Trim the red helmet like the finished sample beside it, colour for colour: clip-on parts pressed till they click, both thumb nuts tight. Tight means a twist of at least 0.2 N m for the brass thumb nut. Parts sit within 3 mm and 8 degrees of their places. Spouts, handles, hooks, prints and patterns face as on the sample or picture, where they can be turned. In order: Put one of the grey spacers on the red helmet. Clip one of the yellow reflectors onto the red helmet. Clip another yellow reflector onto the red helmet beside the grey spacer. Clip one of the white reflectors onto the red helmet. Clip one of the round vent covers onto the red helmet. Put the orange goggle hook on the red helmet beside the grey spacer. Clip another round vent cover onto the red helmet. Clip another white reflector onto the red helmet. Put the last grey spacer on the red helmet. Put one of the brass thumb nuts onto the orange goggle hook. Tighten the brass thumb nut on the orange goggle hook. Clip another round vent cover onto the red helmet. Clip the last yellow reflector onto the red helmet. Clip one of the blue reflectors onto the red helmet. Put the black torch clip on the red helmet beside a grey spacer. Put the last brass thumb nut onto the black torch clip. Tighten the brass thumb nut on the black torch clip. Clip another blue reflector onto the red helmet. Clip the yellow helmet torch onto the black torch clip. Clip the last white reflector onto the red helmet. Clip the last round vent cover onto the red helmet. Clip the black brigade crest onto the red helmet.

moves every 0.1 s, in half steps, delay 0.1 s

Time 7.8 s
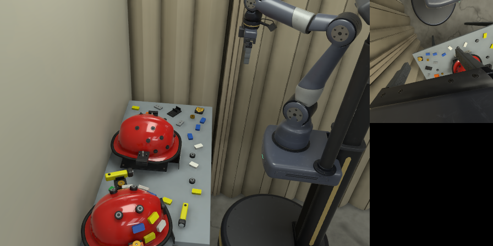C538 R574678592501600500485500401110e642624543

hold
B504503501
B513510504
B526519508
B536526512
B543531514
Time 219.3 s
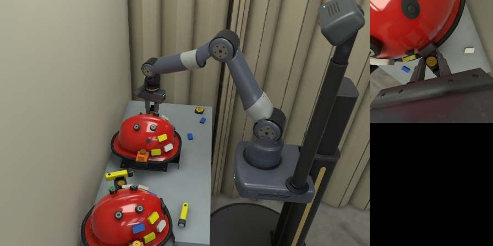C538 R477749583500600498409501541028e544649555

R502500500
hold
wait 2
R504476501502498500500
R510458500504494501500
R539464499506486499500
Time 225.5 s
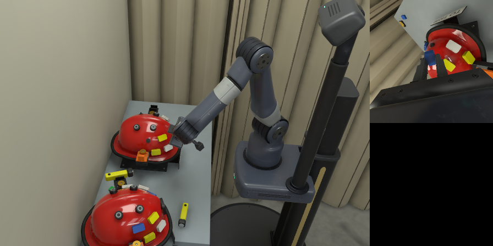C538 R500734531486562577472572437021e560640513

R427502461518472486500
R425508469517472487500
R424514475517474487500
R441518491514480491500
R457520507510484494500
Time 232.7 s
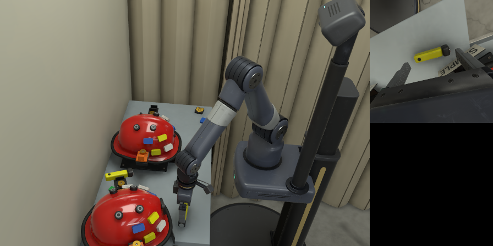C538 R512772469500600500482500402110e554647501

R502518502
R499536504
R499542504
R497536503
R500528502
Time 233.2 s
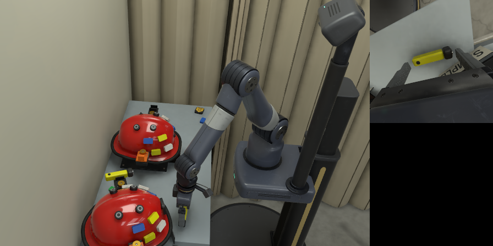C538 R512778469501600500482500402110e551650499

R500518502500498500460
R500510502500498502460
R500506502500500502460
R502502502500500500460
R502502502500500500490
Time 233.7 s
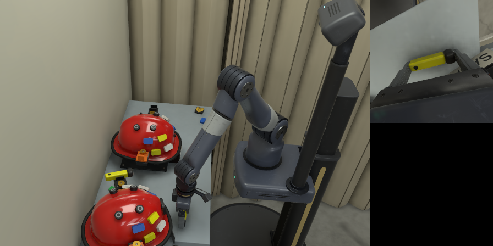C538 R512783469500600500483500401099e548653497

R502502502500500500490
R502502502500500500490
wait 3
R501478504500498500500
R500450510500494500500
R494426525500484500500
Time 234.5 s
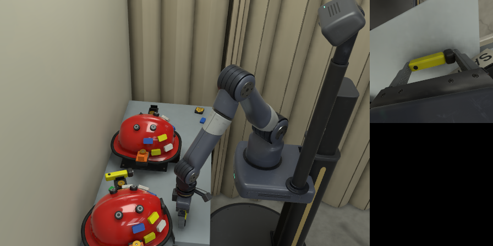C538 R512781469500600500484500401099e549652497

R490414543500478500500
R487410557500474500500
R483412564500470500500
R483416568500468500500
R481418574502468500500
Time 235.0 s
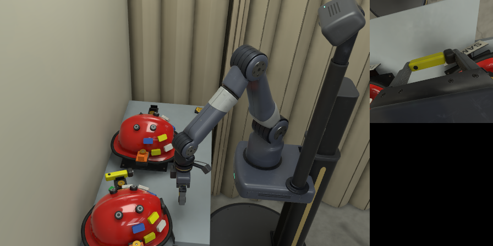C538 R508757483500600499508499400099e562639515

R478424577502468500500
R478428581502466500500
R477434583502466500500
R476438587500464500500
R476444589500464500500
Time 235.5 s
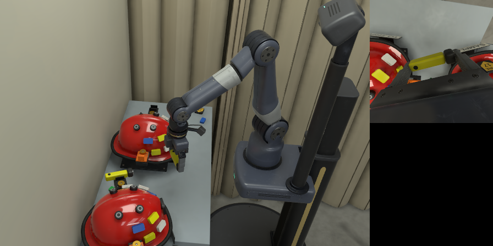C538 R503739502500600500535500406099e570634524

R478450589502466500500
R475456591502466500500
R475462593502466500500
R474470595502466500500
R474476597502464500500
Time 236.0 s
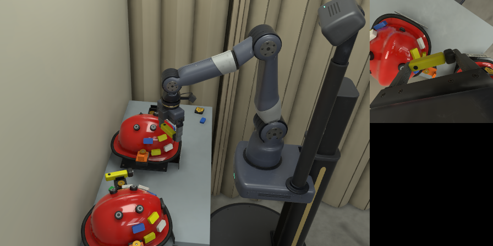C538 R496726526500600499563499422099e573633532

R473482601502464500500
R473488601502466500500
R472496604500466500500
R470504604500466502500
R472514604502466502500
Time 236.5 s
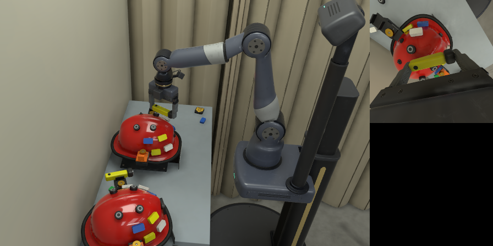C538 R489722553501600500585499447099e567635538

R475524601502466500500
R474532599502468500500
R474540599502470500500
R476548589502472500500
R480552580502474500500
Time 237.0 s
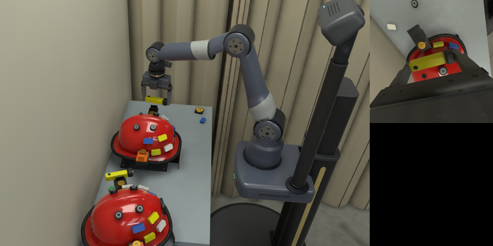C538 R482729580500600500597499475099e555642550

R484550562502478502500
R491538539500486502500
R496520520500494500500
hold
hold
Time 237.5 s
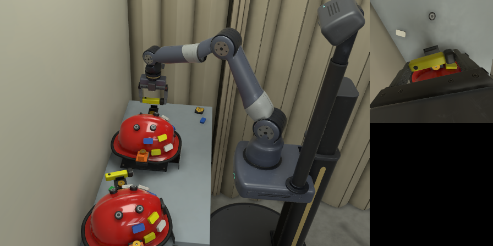C538 R478741595500600499600500491099e546649559

R502498498
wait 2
R503498497
hold
R500498498
hold
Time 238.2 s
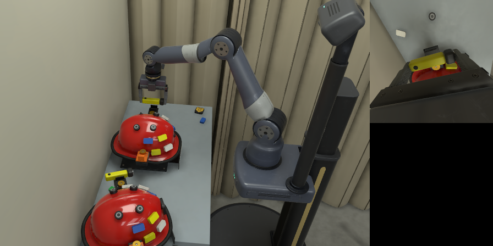C538 R478741594500600500600500491099e546649558

hold
hold
R504510499
R507520497498500500500
R506520499
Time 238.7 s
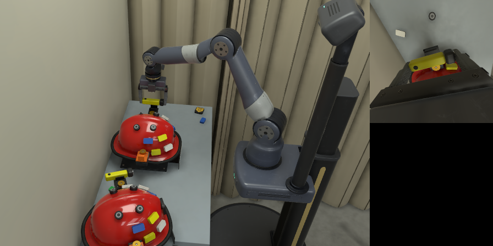C538 R478742594501600500600499491099e546649558

R504514501
R502512500
R502512500
hold
R500500500
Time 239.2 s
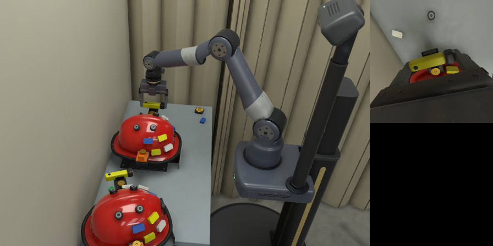C538 R478747594501600499600499491099e545650559

hold
hold
R502506498
R502514498
R502518500
R502518500
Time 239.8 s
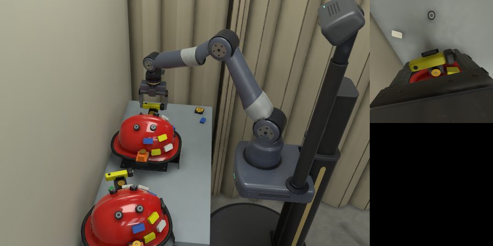C538 R478748594501600499600499491099e544651560

R502520498
R502528498
hold
hold
R502516498
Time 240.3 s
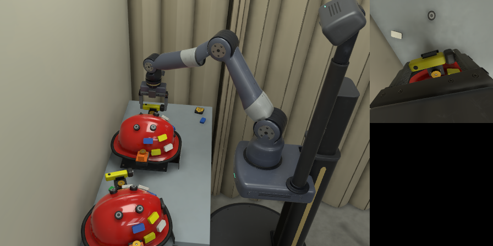C538 R478749594501600500600499491099e544651560

R502504498
R502498498
R502492498
hold
hold
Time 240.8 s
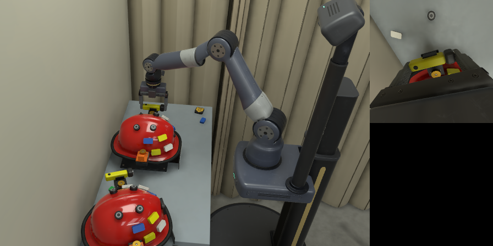C538 R478749594501600500600499491099e544651560

R502494498500500502510
R502496498500500500506
R502498500
hold
hold
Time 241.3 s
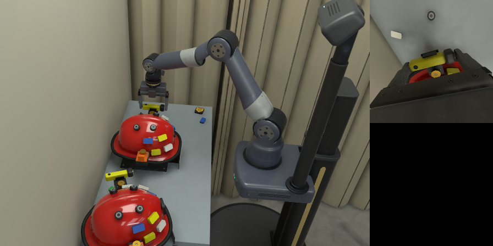C538 R478749594501600500600499491105e544651560

hold
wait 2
R500476500501500504500
R499456506505504507500
R494454534506512510500
R486470562504522509460
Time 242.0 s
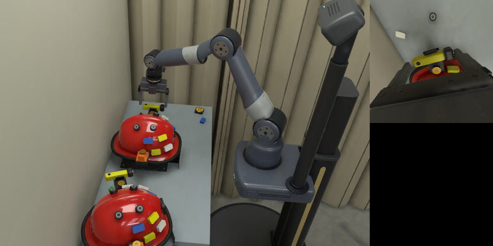C538 R478743595498600502599502489105e546649559

R459486571502526509460
R436502564502526509460
R426526545503524507460
R427550531500524502500
R436570518496526499500
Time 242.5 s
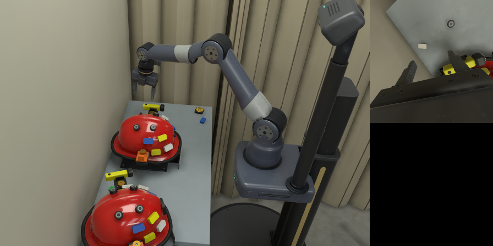C538 R463744611492600505594509466073e539658566

R450580511495528497500
R464582506495526495500
R477584503495524493500
R487572501495520493500
R496556499495514495500
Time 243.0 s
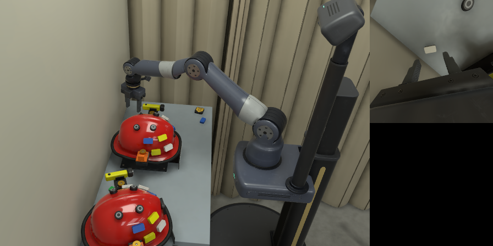C538 R452768614499600501582501443055e523683573

R500530500498508498500
hold
hold
R502498498
R502502498
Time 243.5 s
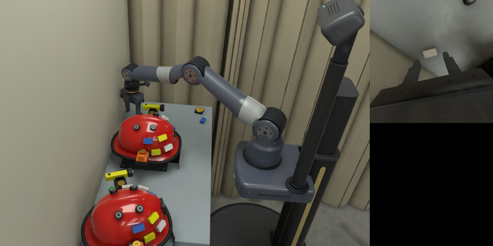C538 R452772614500600500580500440055e522686574

R502516498
R502532498500502500500
R502538498
R502536498500502502500
R502526498500502502500
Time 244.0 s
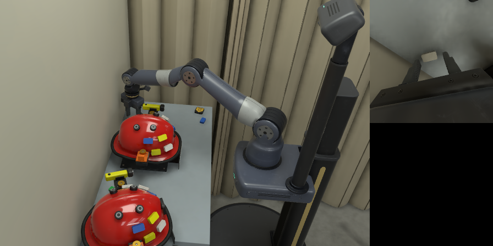C538 R452779613500600500580500440055e521689574

R502518500500502500460
R502512500500500500460
R502506498500500500460
R502500498500500500460
hold
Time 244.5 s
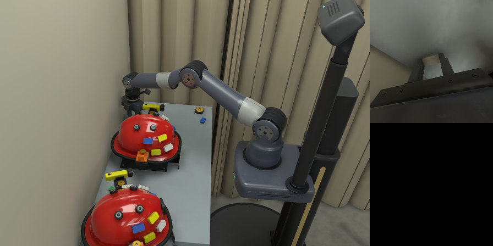C538 R452783613500600500579500439037e520691575

hold
R502476498498498502500
R502450498493498505500
R503426497484494507500
R506416493477490511500
R510410490473488512500
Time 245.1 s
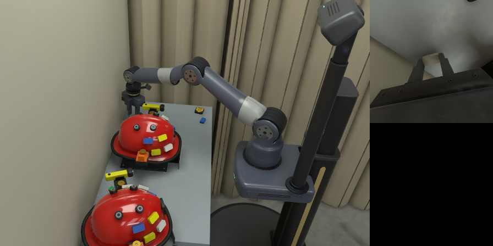C538 R452774613497600494581499441037e523687576

R517410489470488514500
R519416488470486514500
R526418485470486514500
R535424483470488514500
R541428481470488514500
